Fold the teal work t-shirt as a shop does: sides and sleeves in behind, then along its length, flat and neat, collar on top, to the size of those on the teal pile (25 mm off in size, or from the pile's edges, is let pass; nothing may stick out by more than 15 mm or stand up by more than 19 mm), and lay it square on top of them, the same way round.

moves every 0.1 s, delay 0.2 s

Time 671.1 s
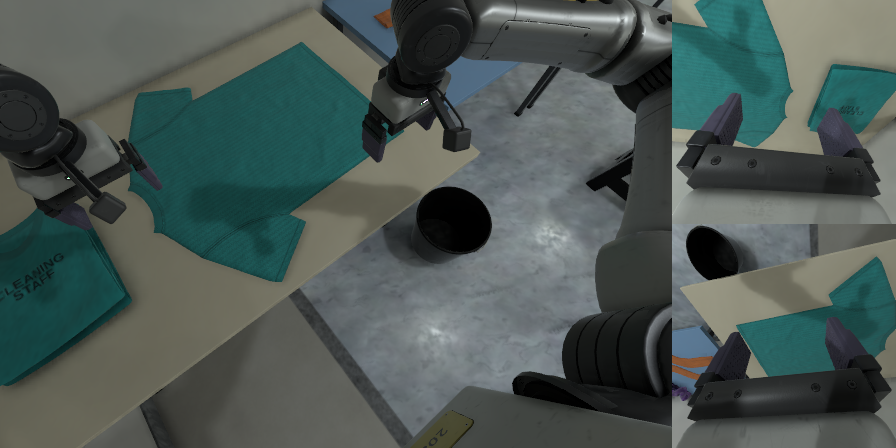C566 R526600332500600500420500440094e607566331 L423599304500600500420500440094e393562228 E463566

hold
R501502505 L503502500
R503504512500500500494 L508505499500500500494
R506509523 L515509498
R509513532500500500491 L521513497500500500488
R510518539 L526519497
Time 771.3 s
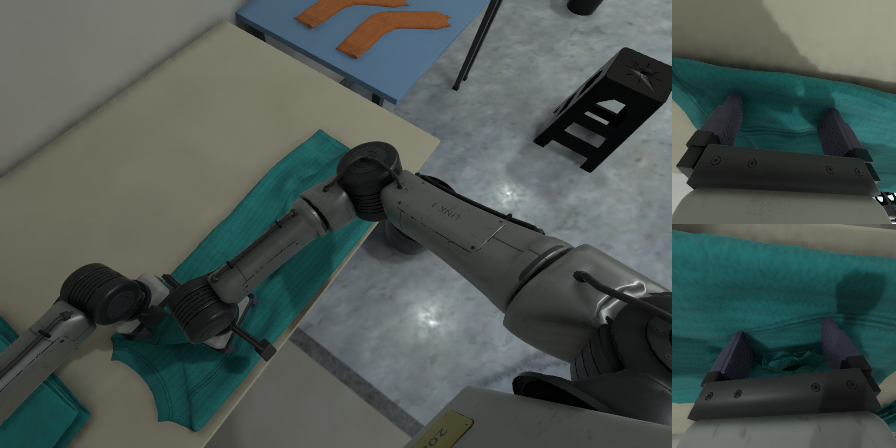C566 R451663267500600500461500408084e516608316 L413663273501600501562499579094e384593200 E463566

R501503500
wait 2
L499502501
L497502502
L495502503
L494502504
L493502505
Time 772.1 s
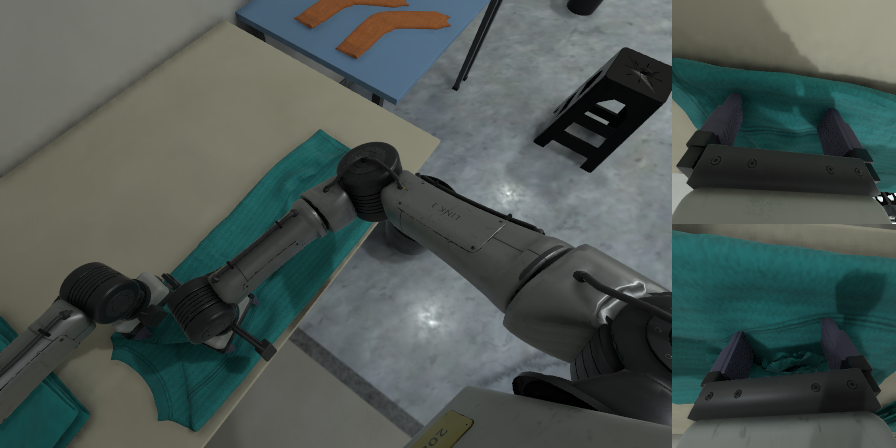C566 R451663267500600500461500408084e516608316 L412663274501600500562499579094e384593201 E463566

L492502506
L492502505
L492502505
L493502505
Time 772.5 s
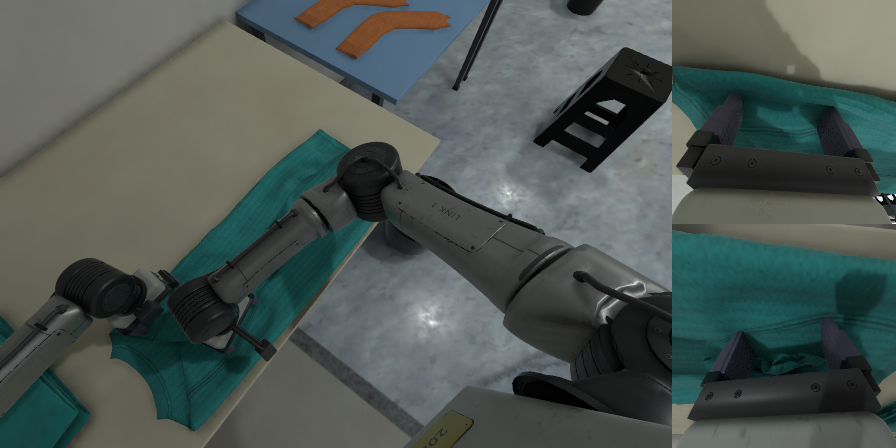C566 R451663267500600500461500408084e516608316 L410663276501600500562499579094e385593202 E463566

L494501504
L496501503
L497502502
hold
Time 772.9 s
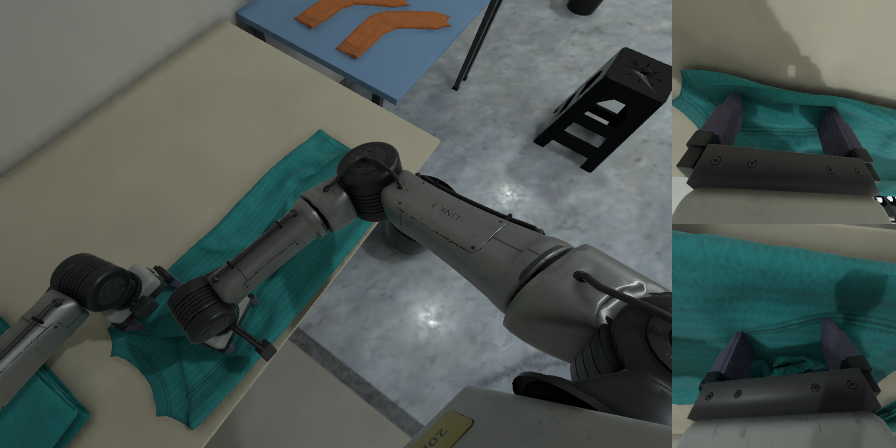C566 R451663267500600500461500408084e516608316 L407663278500600500562500579094e385593203 E463566

hold
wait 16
R500500500
R500498500
R500496500500499500500
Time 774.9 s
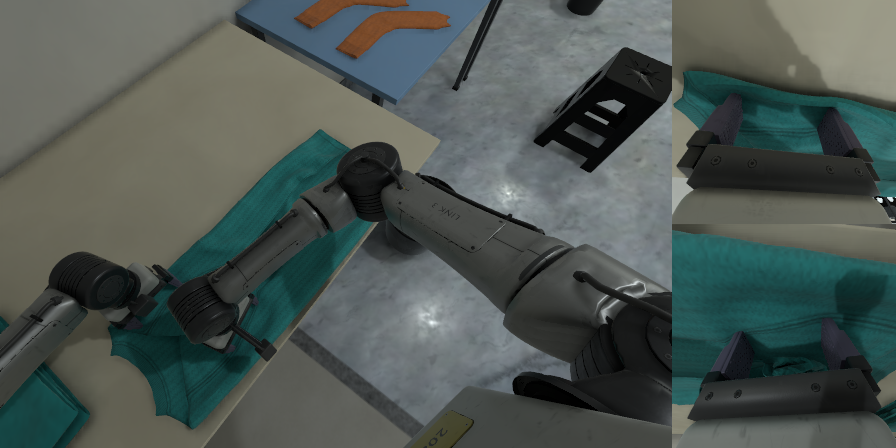C566 R451663267500600500461500408084e516608316 L407663278500600500562500579094e385593203 E463566

R499495500
R499496501
hold
hold
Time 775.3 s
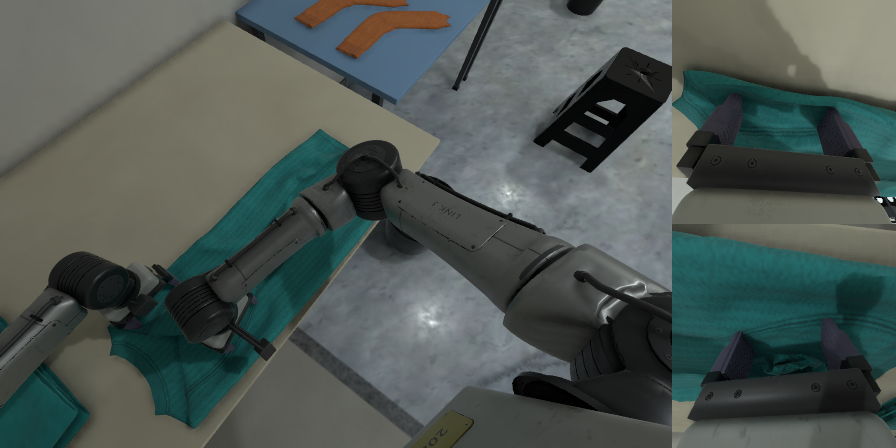C566 R451662267500600500461500408084e516607316 L407663278500600500562500579094e385593203 E463566

hold
R501494499500499500497 L499497499
R501488500500498500493 L499491499
R501481500500496500500 L498484499
R501478501500494500487 L497480498500500500496
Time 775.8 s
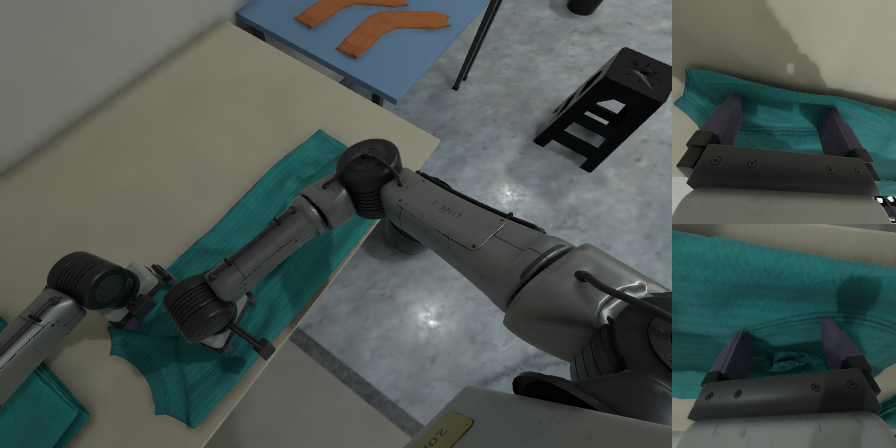C566 R451660267500600500462500407084e516607316 L407662278500600500562500579094e385592203 E463566

R501480501500491500500 L496480497500500500497
R500485501500488500492 L495482497500500500493
R499489501499485500500 L494486496
R498490502499483500493 L492488495500500500491
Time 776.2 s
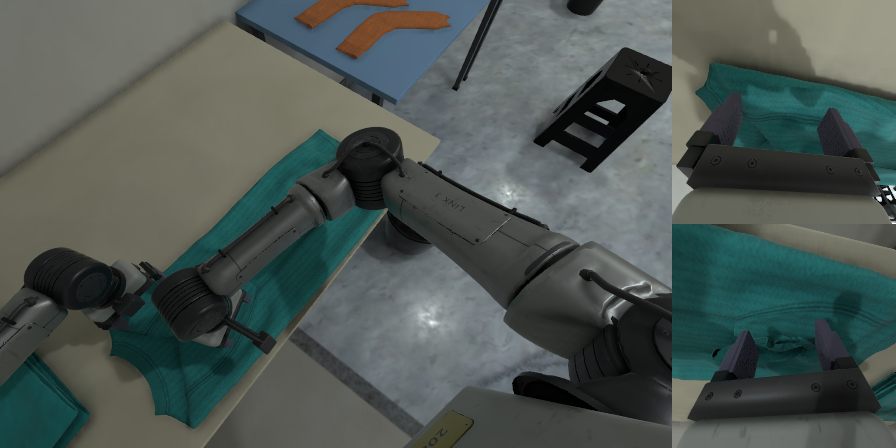C566 R452652268500600500472500404066e516602318 L405654277500600500562500579093e384589201 E463566

R496492504500482500500 L491490494
R495494505500483500493 L490491494500500500495
R494495505500483500500 L490493493
R494495506500483500493 L489493493500500500496
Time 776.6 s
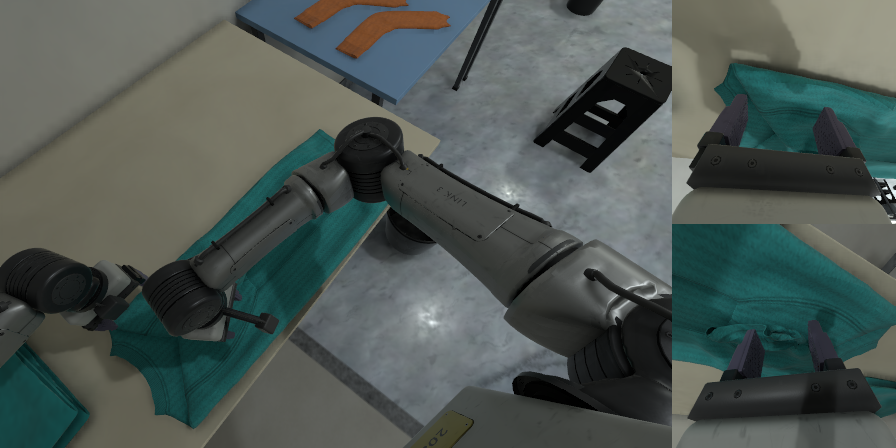C566 R451648269500600499496499400052e515598320 L402649275500600500562500579079e382586198 E463566

R494496506500483500500 L489493493
R493497506500483500492 L489493493500500500495
R492498506500483500500e495490500 L489494493
R492499506500483500492 L489494494500500500496
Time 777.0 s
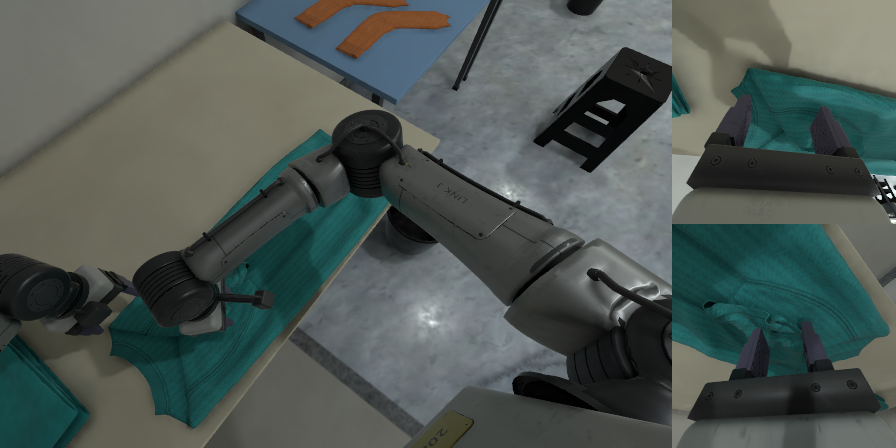C566 R448646271500600499521499402038e514595320 L398646272500600500562500579070e381584194 E463566

R492500506500482500500 L489494494
R491501507499482499491 L490494494499500500495
R489502507499483499500 L490494493
R487503508499483499492 L490494493500500500495
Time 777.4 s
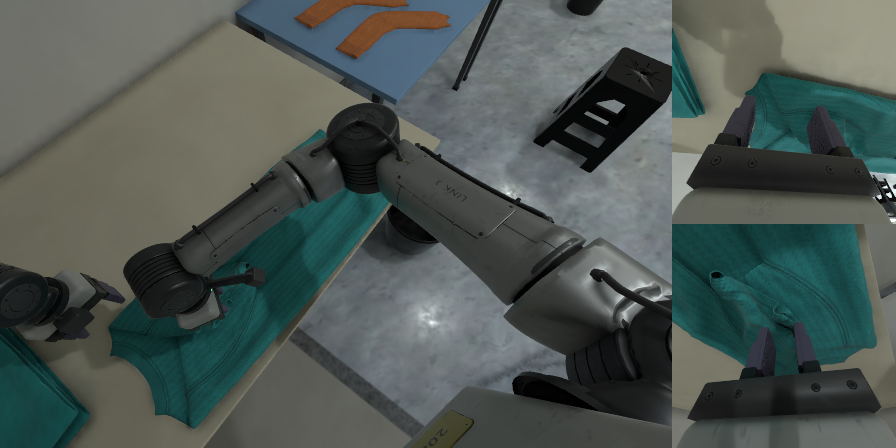C566 R445646274500600499545499411022e512592320 L393644270500600500562500579061e380583190 E463566

R486504508499483499500 L489494493e498493492
R485504508498483499497 L490495494500500500497
R485504508499485499500 L491495495
R487504508499487500495 L492496495
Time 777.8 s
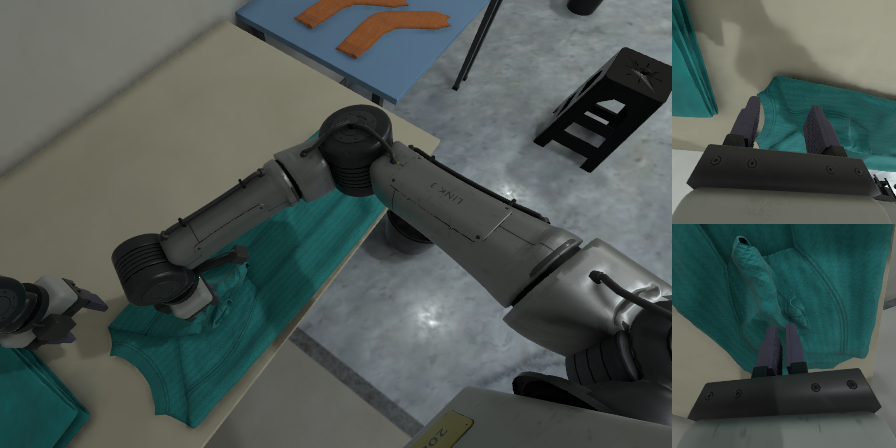C566 R439647277503600497565496424005e509591318 L389641267500600500562500579052e379581187 E463566

R490504505499490500500 L493497496
R493503503499493500500 L495498497
R496502502500496500500
L500500500500500500497
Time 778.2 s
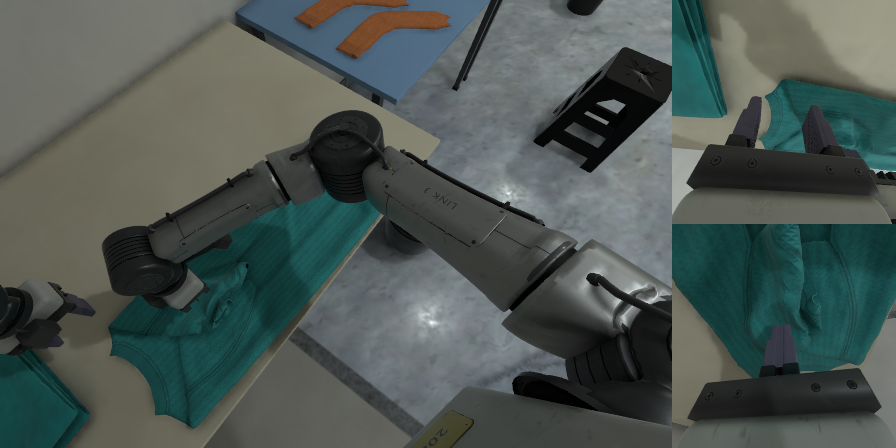C566 R434648280504600496577494437000e506591316 L386640265500600500562500579052e379579185 E463566

hold
hold
hold
hold
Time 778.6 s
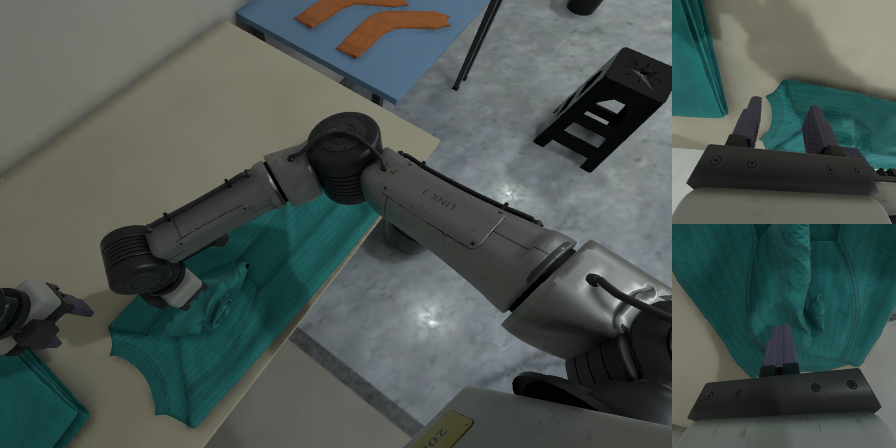C566 R434649280504600496579495439000e506591315 L385640265500600500562500579052e379579185 E463566

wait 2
R503500498500500500510 L503501502500500500503
R506500496 L507501504500500500510
R509500495501500500500 L512503508
R511500493501500501518 L516505510500500500518
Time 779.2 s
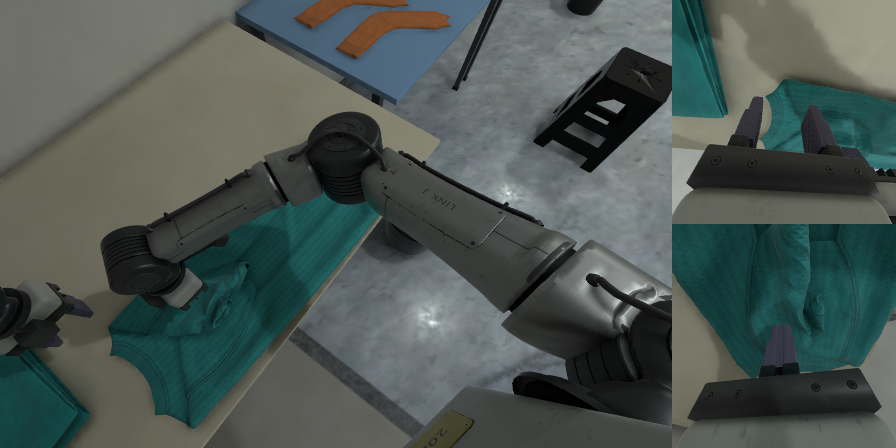C566 R434649280504600496579495439000e506591315 L386640265500600500562500579049e379579185 E463566

R512501492501500502500 L519507512
R513502491501500502520 L520509512500499500511
R513502491502500501500 L520510512
R511502492502500501506 L519512511500500501507
